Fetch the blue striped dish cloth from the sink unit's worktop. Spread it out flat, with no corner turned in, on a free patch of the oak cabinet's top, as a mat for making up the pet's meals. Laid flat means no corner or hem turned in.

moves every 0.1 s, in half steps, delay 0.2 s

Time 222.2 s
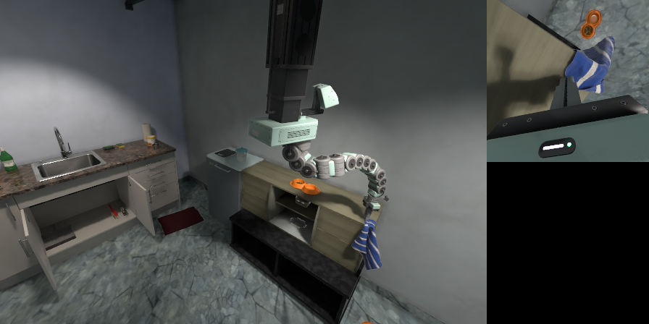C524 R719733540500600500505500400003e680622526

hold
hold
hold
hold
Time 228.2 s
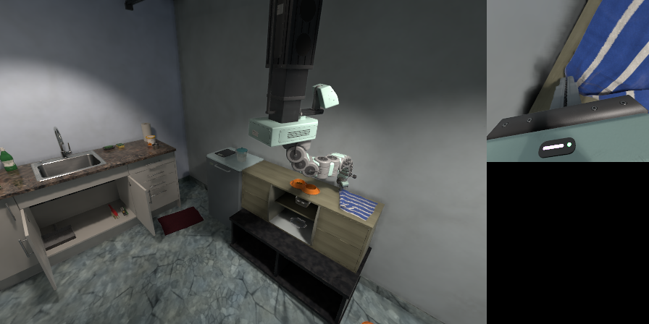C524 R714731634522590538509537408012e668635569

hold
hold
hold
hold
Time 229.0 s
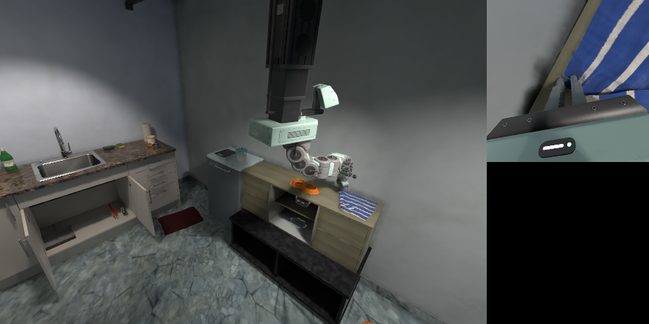C524 R714731634522590538509537408015e668635569

R498498523506498495500
R498500526504500495500
R497500529
R498498528502500499500
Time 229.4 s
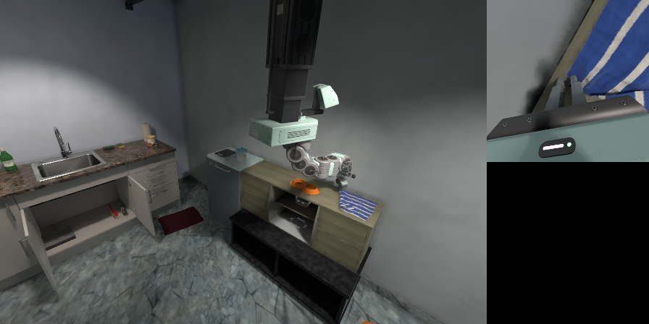C524 R713731637524588541510539409015e667635570

R499498521
R497494517
R496482509
R498472496
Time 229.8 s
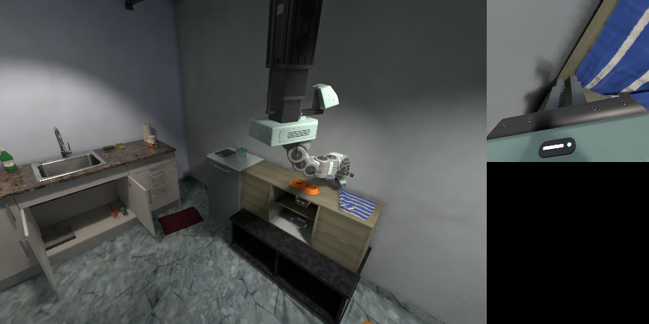C524 R713731642525588541510540409015e666636574

R499466485
R497466481500500500495
R497474477498494501500
R502482477494488501500
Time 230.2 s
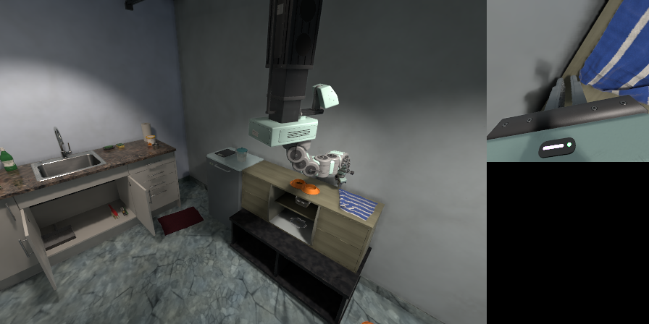C524 R712725641526587541510540409015e665632573

R502488472492484502497
R502492472491482500497
R502496463489480501500
R503492462489478501497
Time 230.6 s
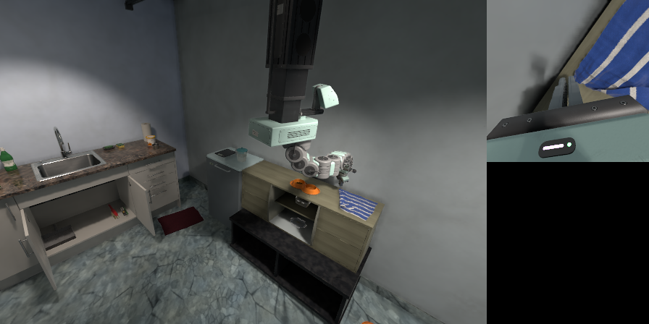C524 R712721636522589540518536409002e666629568

R505488457489476501500
R505490453488474499500
R503492449487474500500
R506492445487474500500
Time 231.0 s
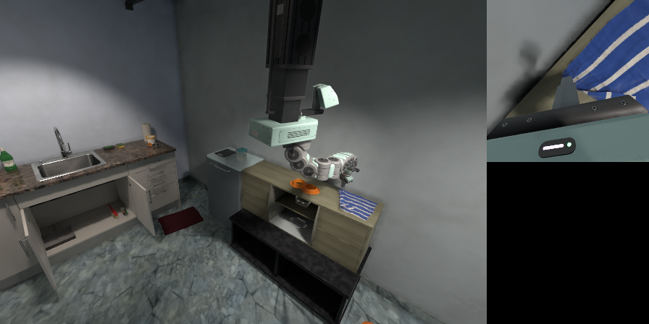C524 R713719627516592536533529410000e668629562

R507492443487472500500
R507494438485470501500
R506496436483468502500
R508500436482468500500
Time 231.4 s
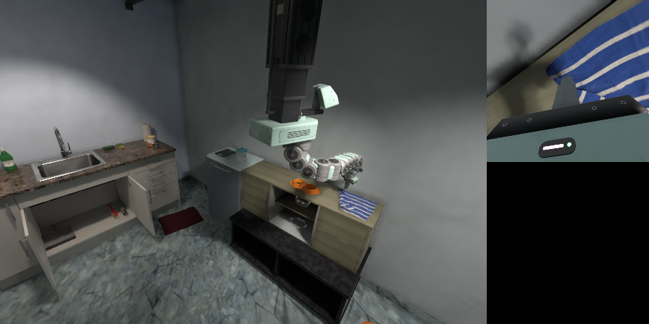C524 R714717615510595530551521416000e671628556

R508504433484468499500
R507506434485468501500
R505508435485470501500
R504510437484470499500
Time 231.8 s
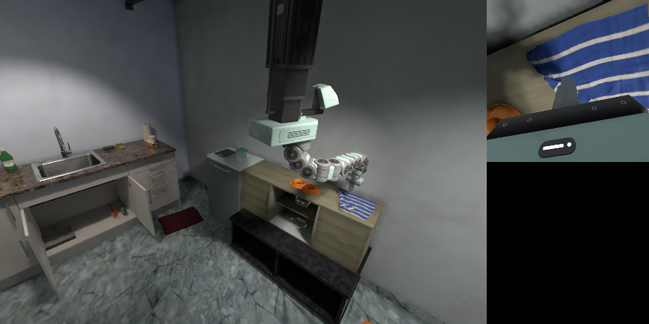C524 R716718600504598519571511431000e675627550

R506512436484470499500
R506512436485470501500
R505512439485472501500
R505510444487474500500
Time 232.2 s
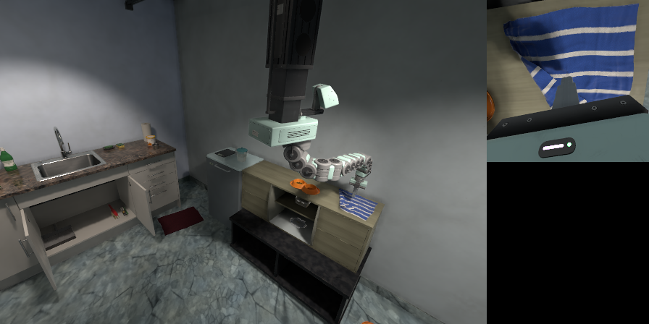C524 R717720586501600509585504448000e677626548

R502508456488478499500
R502506470491484500500
R503502485
hold
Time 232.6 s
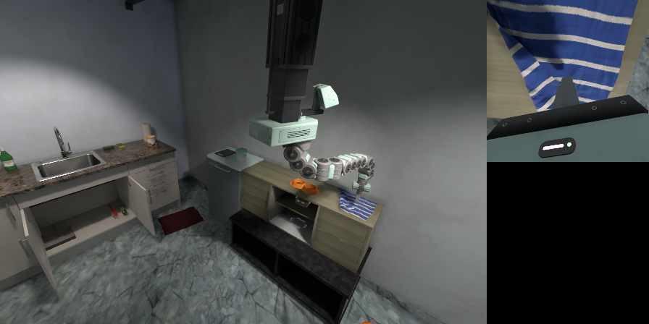C524 R718722577500600501592500462000e677625546

hold
R498500501
hold
R500504500
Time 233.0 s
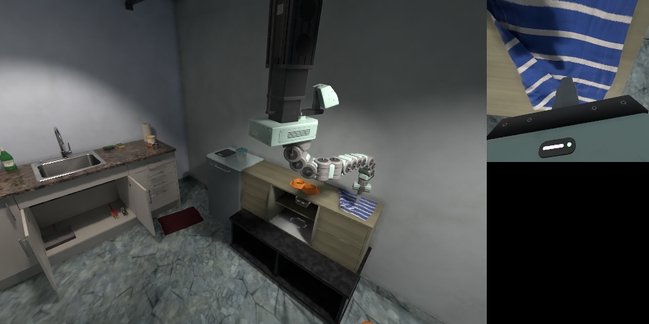C524 R718722576500600500593500462000e678625546

R498522501
R496542502
R493554504
R490552503
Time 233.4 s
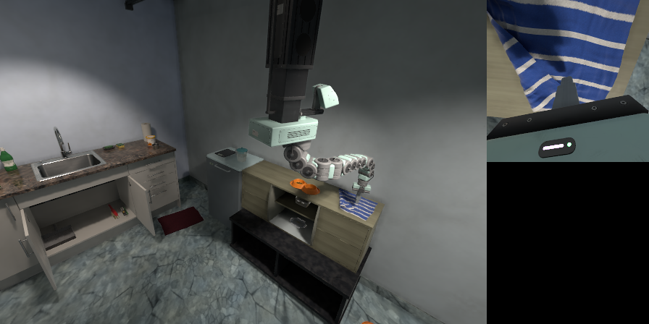C524 R718725576500600500593500462000e678626546

R477534507
R466514513498500501500
R462502517
R460500518499500503500e484484517
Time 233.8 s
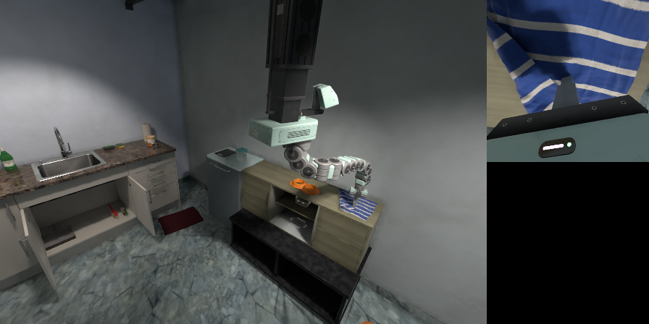C524 R713734578499600499593500462000e677631549

R455500518e483474524
R457498517497500504500
R457498517497500504500
R455500518498500505500
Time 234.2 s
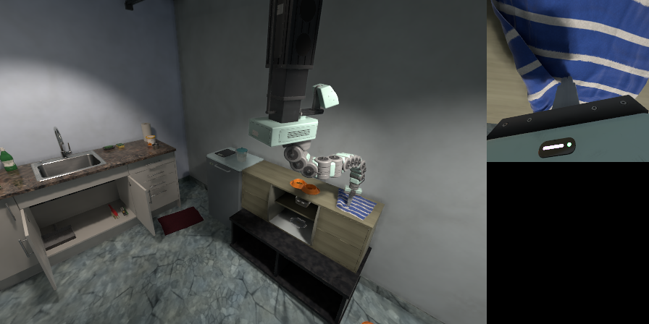C524 R705734581498600498593501462000e673627553

R457500517498500505500e483480529
R459500516498500505500e488474542
R458498519495500507500
R455498518494500510500
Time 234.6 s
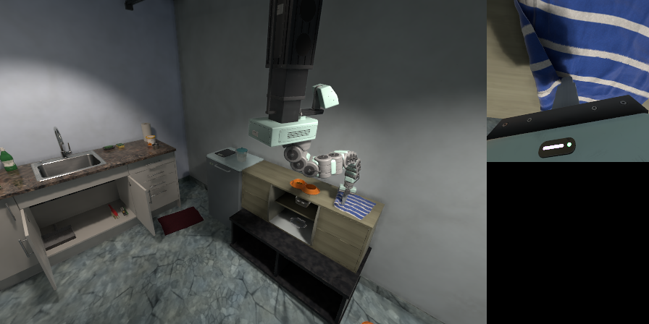C524 R697734585495600497593503462000e670625557

R455498518492500511500
R456498516492500511500
R458498519494500510500
R459496516494500510500
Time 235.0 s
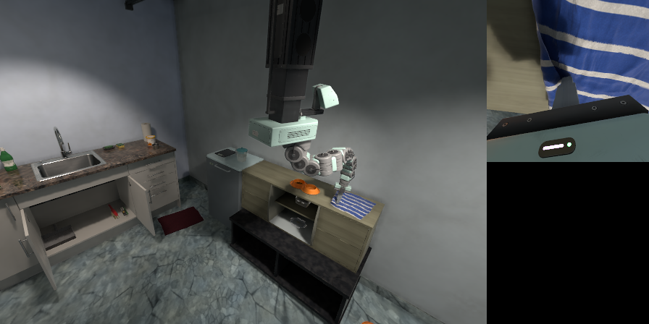C524 R687733588489599493592508462000e667623564

R464490514492500511500
R472480512492500511500
R490464507494500510500
R501452502494500510540
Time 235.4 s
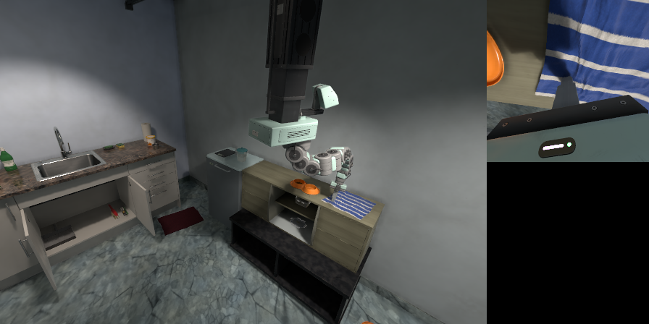C524 R679732592482598488592512462000e665623569

R514446497495502507540
R520446494496504505540
R529446494498506501540e514484475
R533442494500508496540e510490466
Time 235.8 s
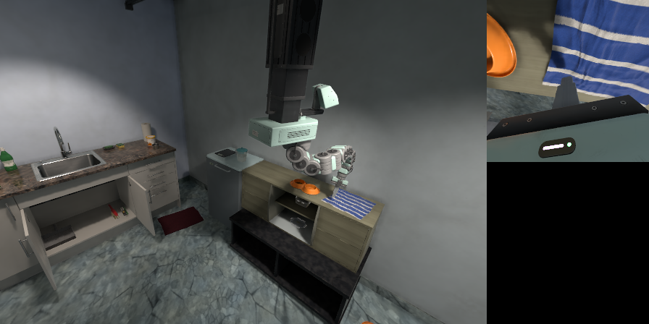C524 R681720592477596484590515460000e668618570

R541440493501510493540e509496460
R544436493503512492540e511492465
R545434491503512492540e511474472
R547432492503512492540e514466479
